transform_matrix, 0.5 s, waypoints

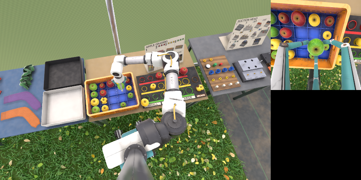R 495 -82 180, 1 1 -100, -60 -80 -1, 57, tips 0 -34 198, 30 17 199, -31 19 199. Base. Camera 30 -28 1253, 33 -14 -93, -39 -92 0
matrix: 0.798 -0.603 0.007 0.495 -0.603 -0.798 0.005 -0.082 0.002 -0.008 -1.000 0.180; gripper: 0.057; thumb: 0.000 -0.034 0.198; index: 0.030 0.017 0.199; middle: -0.031 0.019 0.199
base: 0.000 0.000 0.000

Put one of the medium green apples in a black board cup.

matrix: 0.798 -0.603 -0.001 0.439 -0.603 -0.798 0.003 -0.206 -0.003 -0.002 -1.000 0.168; gripper: 0.042; thumb: 0.000 -0.010 0.192; index: -0.003 -0.001 0.187; middle: 0.003 -0.002 0.187
